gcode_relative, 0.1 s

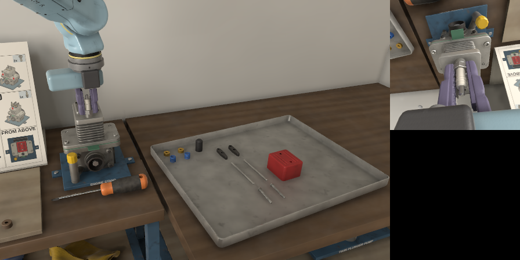R 529 -200 174, 0 0 -100, -6 100 0, 14. Base. Camera -201 -146 507, 81 -33 -48, -36 -93 3

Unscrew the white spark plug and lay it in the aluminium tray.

G91 G1 X1.4 Y0.9 Z0.0 A0.0 B0.0 C11.3 S0.0
